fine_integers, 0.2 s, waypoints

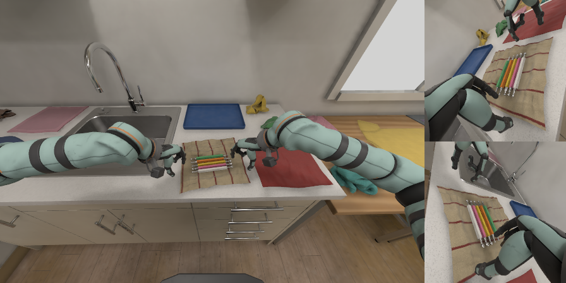R 459 -98 987, -6 7 -100, 73 69 1, 38, tips 13 5 104, 13 75 105, 5 37 63. L 434 112 987, -4 -8 -100, -88 48 0, 27, tips 13 -12 105, 13 -66 106, 5 -37 61. Base. Head 0 35. Camera 154 0 1363, 73 0 -68, 0 -100 0
45854,-9771,98677,-12100,-28094,-629,3831,1284,468,10436,1318,7464,10540,502,3656,6269,43445,11198,98694,15660,-26355,768,2683,1323,-1183,10487,1329,-6589,10567,548,-3663,6077,0,0,0,0,6109

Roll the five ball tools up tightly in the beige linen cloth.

45506,-10082,98676,-11011,-28586,-475,3308,1285,1018,10437,1318,6916,10542,500,3724,6271,43178,10923,98753,14628,-27002,630,2864,1304,-1095,10405,1268,-6723,10528,537,-3660,6281,10,-5,2,6,6105
